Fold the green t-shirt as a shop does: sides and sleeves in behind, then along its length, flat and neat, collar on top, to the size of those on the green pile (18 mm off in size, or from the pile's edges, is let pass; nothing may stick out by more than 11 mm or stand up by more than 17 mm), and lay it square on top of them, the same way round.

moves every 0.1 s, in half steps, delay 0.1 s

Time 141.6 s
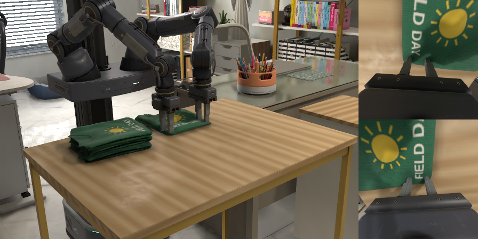C519 R485631602500600500561500421033e429524634 L519630628500600500439500579034e525544704

R500482504 L499484505
R499476505 L499478505
R499474505 L498474504
R497474507 L497474507
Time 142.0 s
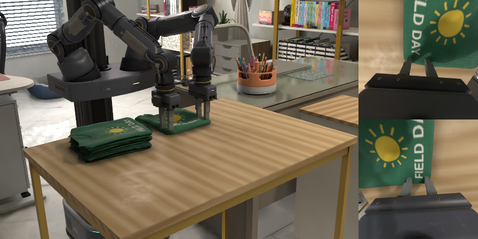C519 R485627603500600500561500421033e428521635 L519627628500600500439500579034e525541705

R496476509 L495476508
R489478521502500499500 L487478517
R484478531 L477480528499500503500
R475482543501500497500 L467482538
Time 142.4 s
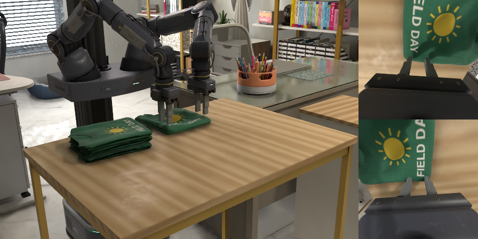C519 R484622605501600501561500421033e425516636 L517622630500600500439500579034e526536707

R472484550501500497500 L461484544498500504500e507490515
R469490549503500498500 L461488544
R472494547 L465494542
R473498544 L467498538
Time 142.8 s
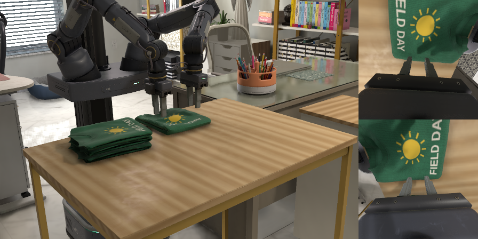C519 R479619613502600502561500421033e421510639 L510619637498600499439500579034e527532712

R475502541 L471502536499500503500
R476506538 L474506534
R478506537 L476508533
R480508533 L476510531
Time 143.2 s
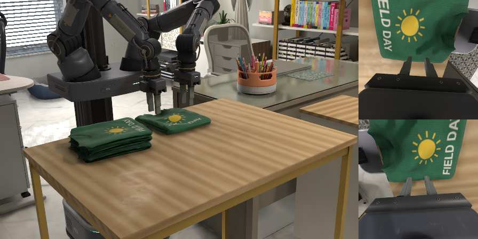C519 R473619621502600502561500421033e419505641 L503619644497600498439500579034e528529716

R484508528 L480510526
R489508521 L488508519
R492508514 L492506514
L495504508
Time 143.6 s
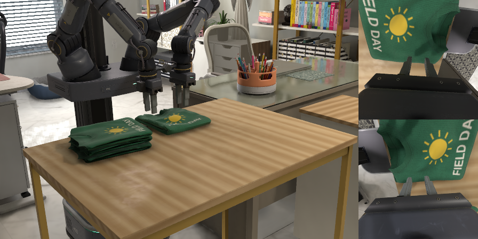C519 R470621627502600502561500421033e418503643 L499621650497600498439499579034e528527718

R499502505
hold
hold
R501504502 L500504504
R501508502 L500508504e500518484
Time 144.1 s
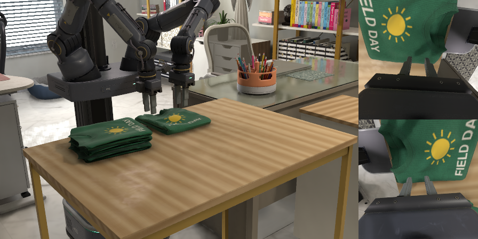C519 R469621627502600502561500421033e418503643 L499621650497600499439499579034e528527718

R499512503 L502512503e500524481
R499514503 L501516502e500524481
R499516503 L499518503
R499518503499502498500 L500518504
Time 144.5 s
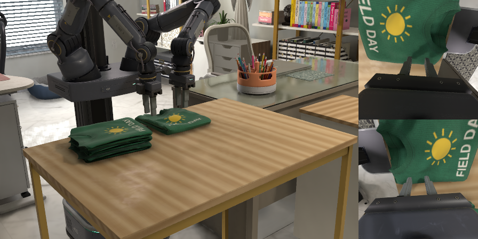C519 R469623627502600502561501421033e419504643 L499623650497600499439499579034e529529717

R499518503 L502516503
R499518503 L502518503
R501516502 L502518503
R500516500 L500516504499498498500
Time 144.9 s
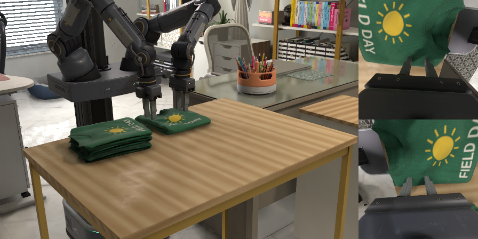C519 R469627627503600502561500421033e420506642 L499627650497600499439499579034e529531717

R499514503 L500514504
R499510503 L499510503
hold
hold
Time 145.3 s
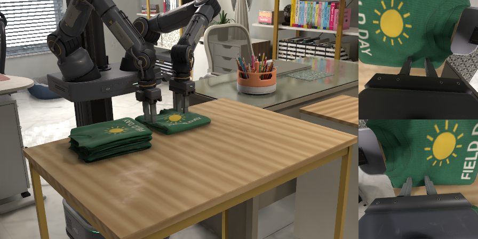C519 R469629627503600502561500421033e422508641 L499629650498600498438500579034e529532716

hold
R500502504
R500504504 L502504503
hold
R501504502
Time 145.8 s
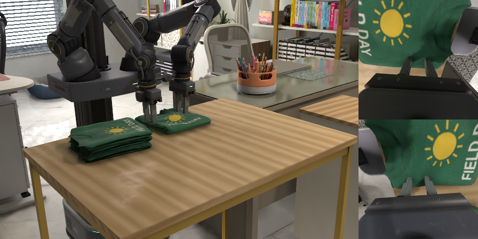C519 R469630627503600502561500421033e422508641 L499630650498600498438500579034e529532716

R501506502 L499504503
hold
L499504503
hold
R500504504 L501504502
L501504502
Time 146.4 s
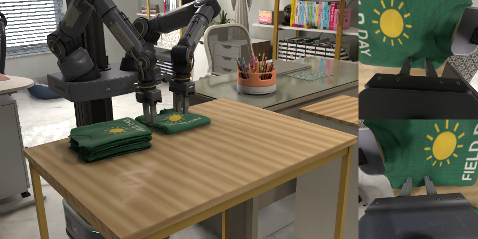C519 R469631627503600502561500421033e422508641 L499630650498600498438500579034e529532715

hold
R499504503 L499504503
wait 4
R499504505 L499504505
R497504507 L498504508
R496504509 L496504509
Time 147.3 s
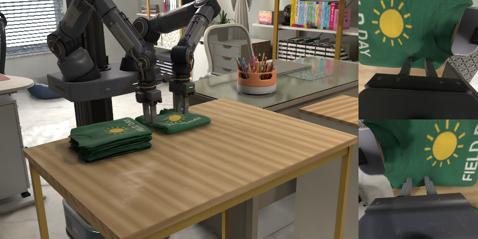C519 R469631627503600502561500421033e422509641 L499630650498600498438500579034e529532715

R494504513 L495504510
R490504515 L492504514
R490504515 L491504517
R490504515 L491504517
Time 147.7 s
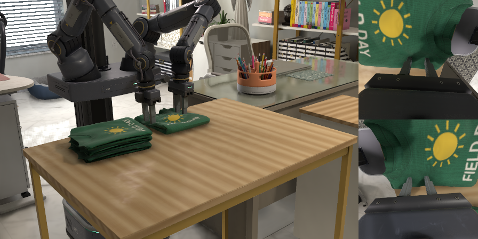C519 R468631629503600502561499421033e422508642 L498631652498600498438500579034e529531716

R490504515 L490504515
R489504516 L490504515
R489504513 L490504515
R489504516 L491504517
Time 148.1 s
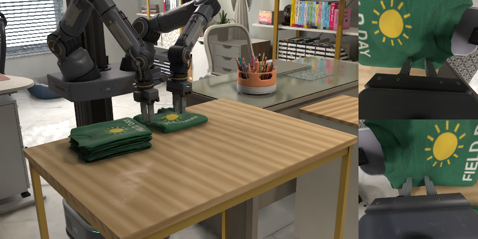C519 R466631631503600502561499421033e422506643 L496631654498600498438501579034e529530716

R489506516 L491506517
R490504515 L491506517
R490504515 L491504517
R490506515 L491504517
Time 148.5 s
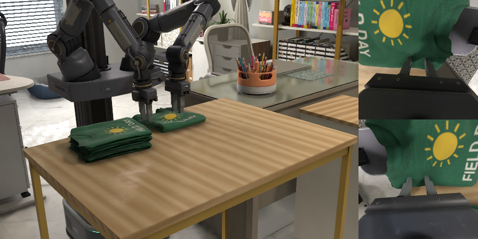C519 R464631633503600502561499421033e422505644 L494631656498600498438501579034e529529717

R490504515 L491504517
R489504513 L492506514
R491504512 L494506513
R495504510 L495504510
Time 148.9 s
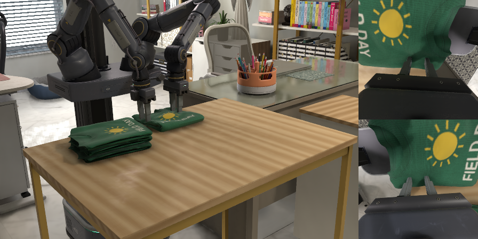C519 R463631635503600502561499421033e421505645 L493631658498600498438501579034e528528717

R496506509 L496504509
hold
hold
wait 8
R497500507500498500500 L499500505501502502500
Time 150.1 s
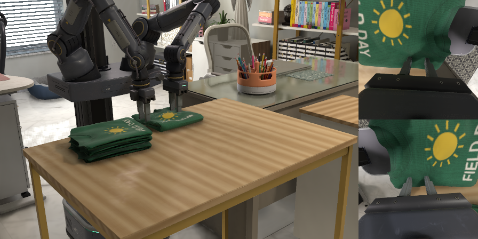C519 R463631635503600502561499421033e421504645 L492631659498600498438501579034e528528717

R497494507 L499494505501504502500
R497486507499496503500 L498486508502504499500
R499478505499494503500 L497478507502506499500
R500474504499492503500 L498474504502506499500
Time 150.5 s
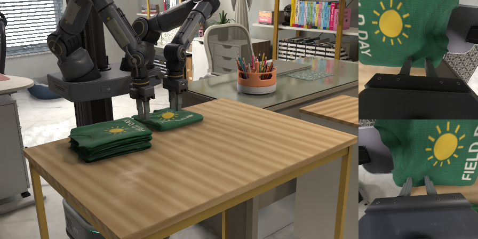C519 R462629636502600502562500422033e420503646 L492629659498600499440500580034e528527718

R499474503498494501500 L500474504502506499500
R499474503498494501500 L500474504499506498500
R499474503499494503500 L500474504499506498500
R499474505499494503500 L500474504502506499500
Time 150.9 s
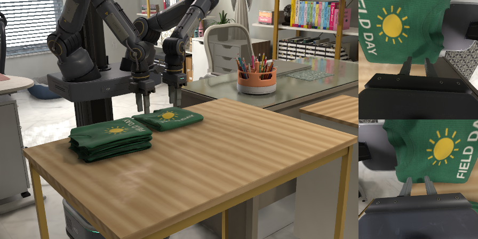C519 R462623636501600501566500425033e417500647 L492623659499600499444500583034e527523720

R500476504498494501500 L499476503502506499500
R500480504498494501500 L499480503500506500500
R500486504 L499488505500504500500
L500494504
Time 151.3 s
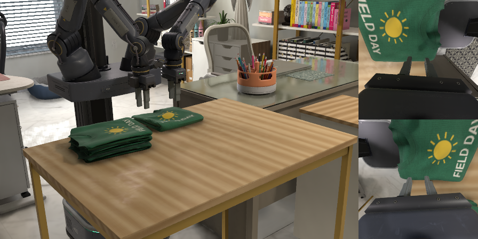C519 R462618636500600500569500428033e414497648 L492618660499600500448500585034e526520721

L501498502
hold
hold
B499500500
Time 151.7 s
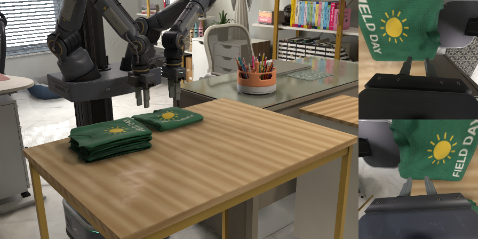C519 R462618636500600500569500428033e414497648 L492617660499600500448500585034e526520721

B492500500
R499500503 B480501500
B465501501
B451501501
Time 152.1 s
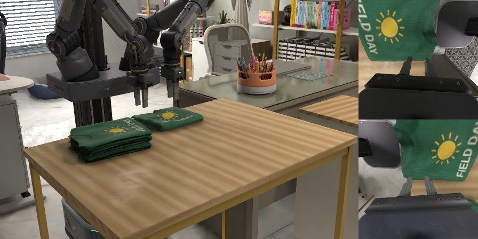C519 R458618642500600501569501428033e410497655 L488618665499600500448499585034e522520728

B443501501
B438502501
B440502502
B444502501
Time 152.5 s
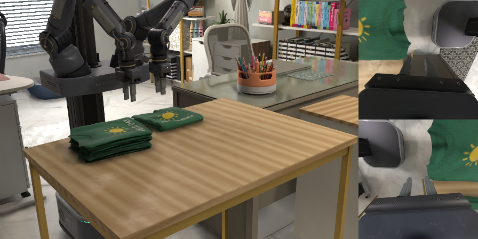C519 R443617663500600500570500428033e396497674 L473617686500600500447500585034e508520748

B451501501
B463501501
B478500501
hold
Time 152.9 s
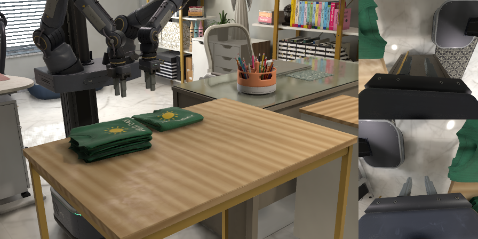C519 R433617676501600500570500428033e387497687 L463616699500600500447500585034e498520761

hold
hold
hold
hold
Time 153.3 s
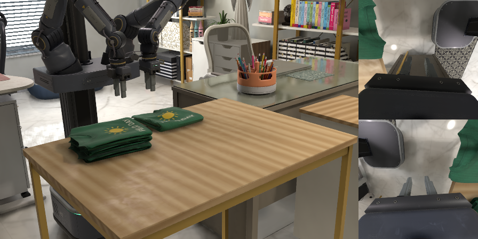C519 R435618675500600501570500428033e388498687 L465618699499600500447499585034e499521761

hold
hold
hold
hold
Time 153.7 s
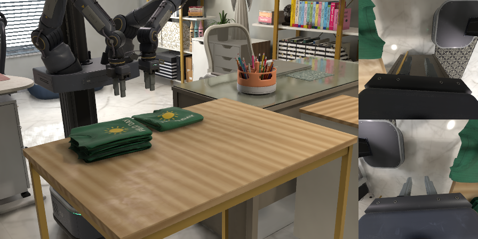C519 R434617676500600500570500428033e388498687 L464617699500600500447500585034e499521762

Le479484476
Le458460469
L499500503e446448464
Le444450464
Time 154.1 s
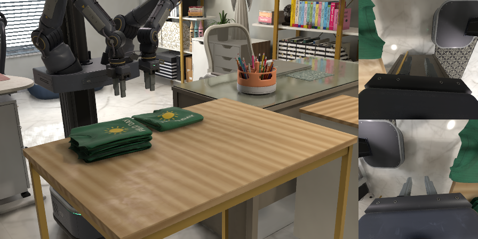C519 R434617676500600500570500428033e388498687 L464617699500600500447500585034e493513759

Le441456463
Le442462465
Le442466465
Le440470466
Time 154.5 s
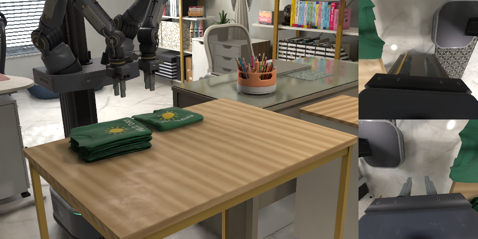C519 R434617676500600500570500428033e388498687 L464617699499600500447500585034e485506756

Le442476465
Le440478466
Le447482469
hold
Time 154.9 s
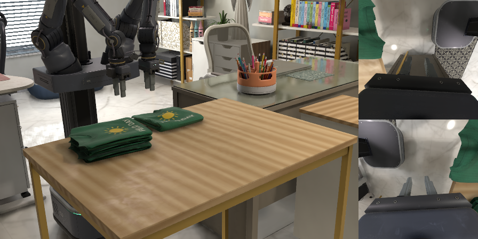C519 R434617676500600500570500428033e388498687 L464617699499600500447500585034e474500752

hold
hold
R499502503499498498503 L501502502499502498500
R498502501498496497504 L499502503497504499503
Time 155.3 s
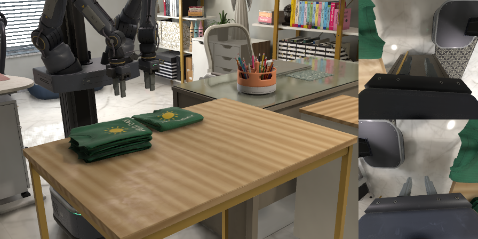C519 R434617676500600500570500428033e388498687 L464617699500600500447500585034e471498751

R498502501495494496500 L498504501495508499500
R500504500495492496506 L499506498494510497505
R500506500494488494500 L498506497492512495500
R501506497493486492500 L498506497491514496500
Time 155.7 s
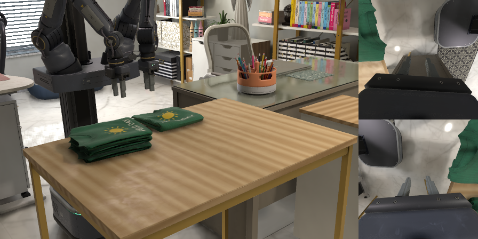C519 R434618675504600497574495433039e387497688 L463618698502600496453505588039e470498751

R499506498492484491500 L497508495488516495500
R501508497491484489503 L499508494487516494503
R501508497491482489500 L499510494487518494500
R502508496491482489500 L501508495487518494500
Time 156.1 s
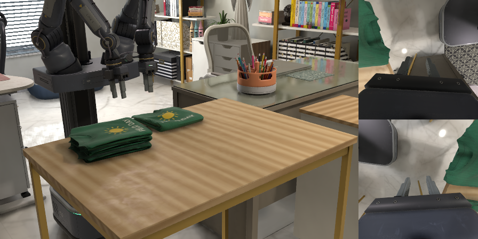C519 R434619674511599493580487441042e386496688 L463619697504599488463513592042e469497751

R503508498490484487500 L502510496485516495500
R503510498490490487503 L505510497483512494504
R505510497488494484500 L507510496481508495500
R507510496489498481500 L507510496480502493500
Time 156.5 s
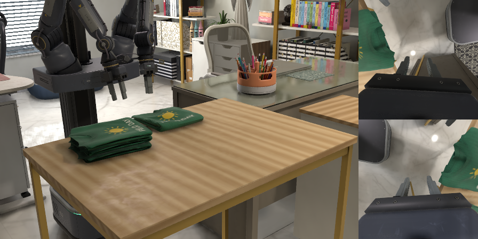C519 R434621672522597487583474451045e388495692 L464621695507597475474526593046e464496749

R507510496488500479500 L507512496477500493500
R506512494488500479504 L506512494477500493503
R509512495488500479500 L508510493478500494500
R509510495489500481500 L509508492478500494500
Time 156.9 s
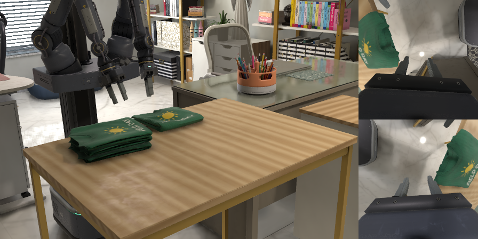C519 R436623671535592480579460454049e396495701 L465623694511592462475540588049e448495741

R505506497491500489500 L507506496484500496500e447520469
R502502499 L504502500e491506493
R503502501499500498500 Le511498503
R504506500495500491500 L503506498492500498503e488510488
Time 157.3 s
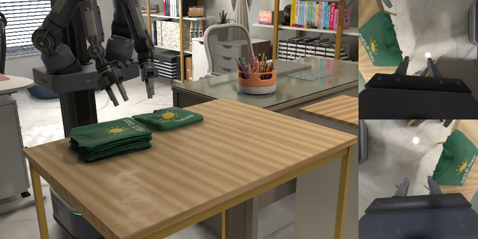C519 R436624670541588476576452456049e403498709 L466624692513588454476548584049e438499735

R505508497492500486500 L504510495484500496500
R504506500493500488500 L506508499486500496500e478520478
Le502502496
R501502502499500498503 L503502501497500499500e514496504
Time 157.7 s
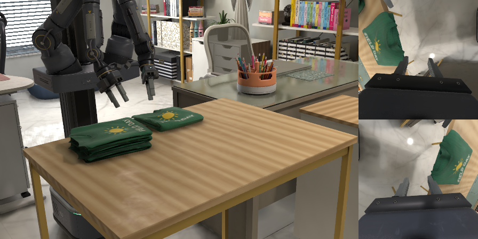C519 R437625669548583472572445458049e409501713 L467625691514584447477555580052e438501732

R504506500495500491500 L502506499491500496500e501510490
R505508497492500486500 L505508497484500496500
R504508500491500489500 L504508500486500496500e492518482
R502502499 Le505504497
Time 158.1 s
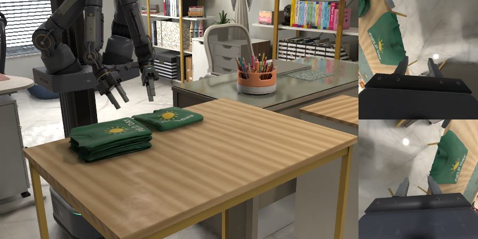C519 R438626668553579469568438460052e413506715 L467626691516579441479562576052e441504730

R501502502499500498500 L501502502497500499503e512498505
R504504500495500491500 L504504500489500497500e503512489
R506508499491500485500 L505508497484500496500
R504506500493500488500 L504508500486500496500e498520480
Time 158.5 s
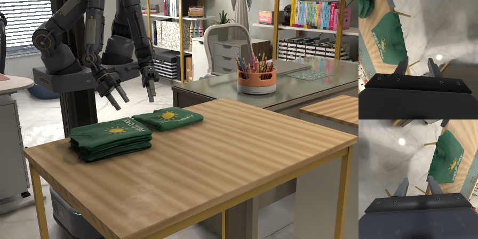C519 R438626667557576467565434462052e415507715 L467626690518575437480566573052e445505730

R503504501497500495503 Le512506497
R501502502498500497500 L501502502497500499500e519498505
R503504501495500491500 L503506501491500496500e508514490
R503508498490500483505 L506508499481500495503
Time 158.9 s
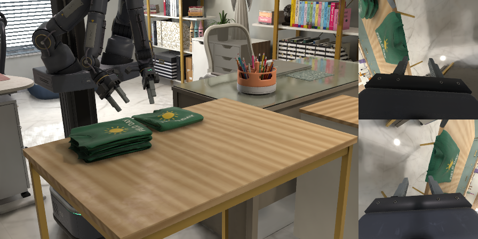C519 R439627667561570464561429464055e419512715 L468627689519571432481571568055e451508729

R505512497488500479500 L506512499475500494500
R507510496488500479500 L507512496475500494500
R507510496487500478500 L505512497475500494500
R505510497487500478503 L507510496475500494503e509558472
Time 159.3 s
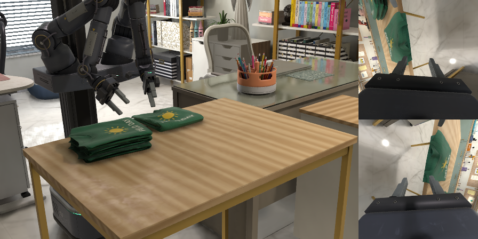C519 R440628666570559459551419470058e423521713 L469629688522559422484581557058e452516723

R505512497487500478500 L507510496474500492500e512558474
R507510496487500478500 L507510496474500492500
R507510496487502478500 L507510496475500494500
R506508494486504480504 L506510494478498494504
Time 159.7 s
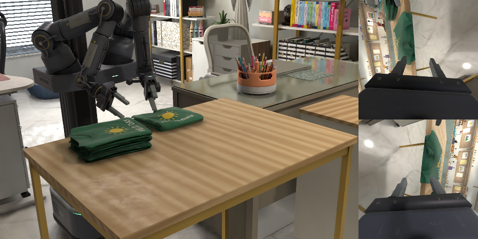C519 R441631664579541454535409479061e428536707 L470631687525541412489591540061e458532717

R509508495487504482500 L506510494480496493500
R509508495488506484500 L508508493482494492500
R508508493488508484500 L510508494482492492500
R509508492489508486503 L509508492482492492503
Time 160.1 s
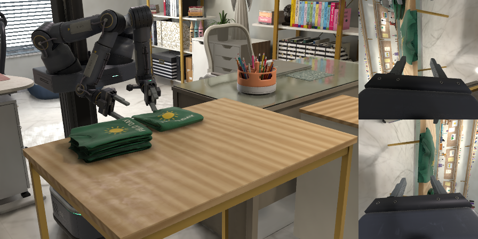C519 R442632663581529448525404485065e430544705 L471632685529529409492596528065e458541715

R509506492489508486500 L508508493483492494500
R509508492489508486500 L509508492483492494500
R509508492489508486500 L509506492483492494500
R511506491488508484504 L511508491482492492503
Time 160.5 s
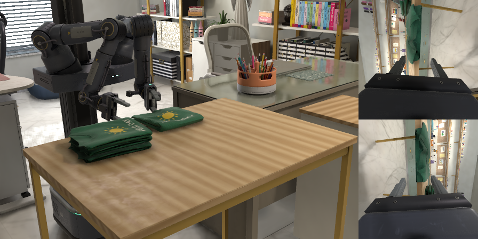C519 R444633660580516442514401491068e430552703 L473633683536516408495599515068e459550713

R511506491491508485500 L511506491483492494500
R509506492492506486500 L508506490485492495500
R506504494492506491500 L506504494488494495500
R504502495493504492503 L505504497491496496504
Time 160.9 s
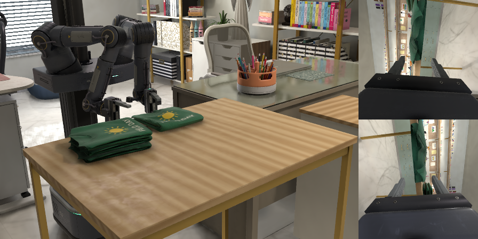C519 R446634658578504437503400498072e430559701 L475634681541504409499600504071e460558713

R505502497496504493500 L506504499492496498500
R503502498497502495500 L503502498494498497500
R503502501 L502502499
L501502502
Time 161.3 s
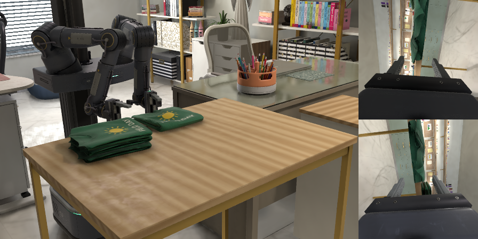C519 R446635657576498435499400501075e430562701 L476635680543498410501600499075e460562713

hold
hold
R503500501500502500495 L501500502498498501495
R503500498497502499490 L503500498498498501490
R504498495497502499500 L504498495498496501500
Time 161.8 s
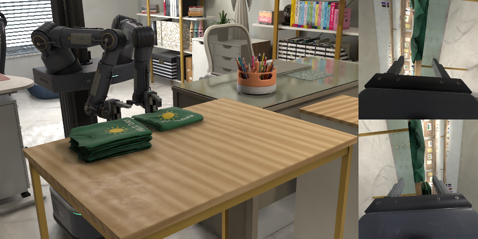C519 R447635657576498435498400501075e430562701 L476635679544498410501600498068e460562713

R505498492499504498486 L507498491500496500493
R507496489499506498500 L507496491499496498500
R507496489499506498495 L508496490497494499496
R508498490 L508498490
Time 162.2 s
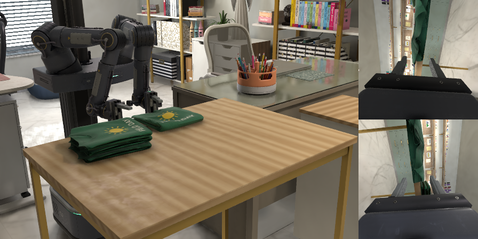C519 R448634654574497433498400502056e429562700 L477634677546497411501600498056e460561713

R510498489497502499500 L510500489497496499500
R510498489 L510500489
R510500489 L511500491
R511500491 L511500491
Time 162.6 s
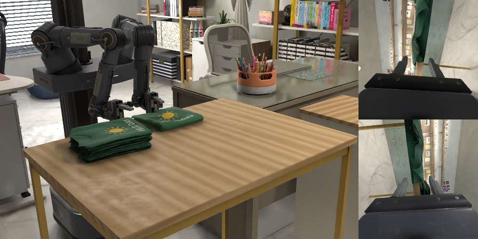C519 R450634651573496432497400503056e429561699 L479634674548496413502600496057e460560713

R511500491499500498500 L510500489
R511498491 L510500489497500499500
R510500489 L510500489
R510500489 L511500491
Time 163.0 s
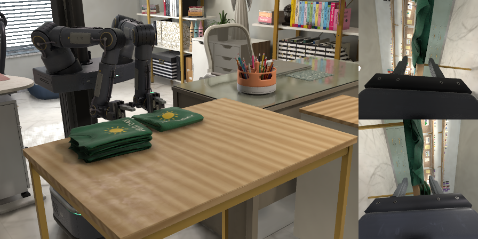C519 R452633649573495432496400504056e429561699 L481633672548495413502600495057e461560713

R510500489499500498500 L509500492499500498500
R510500489 L511500491
R508500490497500499500 L510502489
R509500492 L510500489497500499500
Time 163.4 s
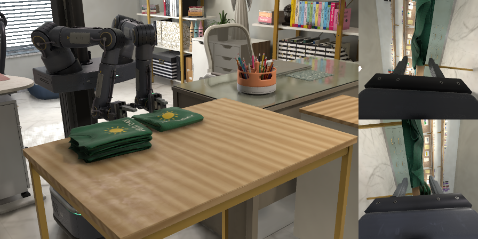C519 R454633646573494432495400505056e429561698 L483633669548494413503600495057e461560713

R508502493 L508500493
R506502494 L507502496
R505500497 L505500497
R504500500499500498500
